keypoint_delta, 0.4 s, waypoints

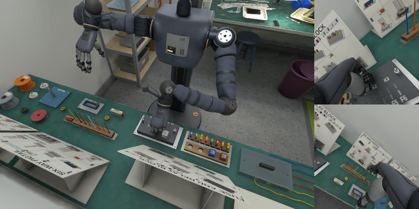R -287 470 614, 0 100 0, -37 0 -93, 96, tips 15 -12 123, 21 106 124, 4 106 125, -13 107 122, -28 104 102. L -15 723 412, 0 100 -1, 37 1 93, 12, tips 15 -28 124, 15 -65 125, 7 -45 62, -10 -42 56, -22 -41 51. Base. Camera 796, -1 79 62, 100 2 0

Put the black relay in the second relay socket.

R500500499500499501500500501 L500505499495500491504500514t505462483i507535483m500500501r501501501l500500500 B501500500
